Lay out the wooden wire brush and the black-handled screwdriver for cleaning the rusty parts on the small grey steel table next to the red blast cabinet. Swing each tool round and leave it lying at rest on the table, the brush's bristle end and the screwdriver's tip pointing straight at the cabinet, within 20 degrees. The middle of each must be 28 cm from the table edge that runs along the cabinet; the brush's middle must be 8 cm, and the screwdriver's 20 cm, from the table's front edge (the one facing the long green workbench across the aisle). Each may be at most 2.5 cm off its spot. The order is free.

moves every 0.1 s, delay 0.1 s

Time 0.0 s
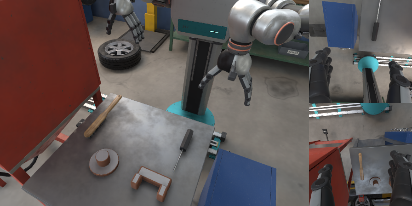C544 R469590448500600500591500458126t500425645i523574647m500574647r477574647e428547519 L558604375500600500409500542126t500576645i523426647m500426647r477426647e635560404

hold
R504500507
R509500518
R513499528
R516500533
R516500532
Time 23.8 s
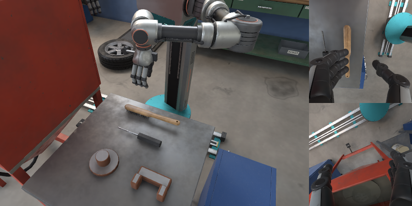C544 R412590528500600500571500430126t500425645i523574647m500574647r477574647e383547604 L491626420500600500542500591054t500536644i523465647m500465647r477465647e573572410

done
